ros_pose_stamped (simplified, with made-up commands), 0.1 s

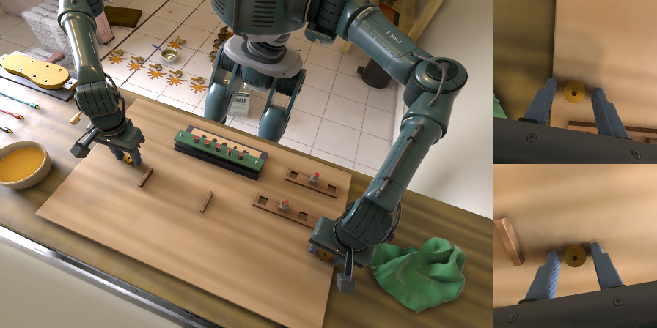R 551 -94 878, 0 0 -100, 17 -99 0, 40. L 535 448 878, 0 1 -100, 0 -100 -1, 46. Base. Camera 774 316 1486, -50 -19 -84, -46 88 8
right_pose: {position: {x: 0.5514, y: -0.0938, z: 0.8776}, orientation: {x: -0.996, y: -0.084, z: 0.000, w: 0.001}}
right_gripper: {position: 0.0403}
left_pose: {position: {x: 0.5348, y: 0.4480, z: 0.8785}, orientation: {x: -1.000, y: -0.002, z: -0.001, w: 0.003}}
left_gripper: {position: 0.0458}
base: {forward: 0.0000, left: 0.0000, turn_left: 0.000}

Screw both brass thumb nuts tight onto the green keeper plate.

right_pose: {position: {x: 0.5516, y: -0.0939, z: 0.8779}, orientation: {x: -0.996, y: -0.089, z: 0.000, w: 0.001}}
right_gripper: {position: 0.0203}
left_pose: {position: {x: 0.5345, y: 0.4489, z: 0.8784}, orientation: {x: -1.000, y: -0.002, z: 0.000, w: 0.003}}
left_gripper: {position: 0.0198}
base: {forward: -0.0001, left: 0.0000, turn_left: 0.000}
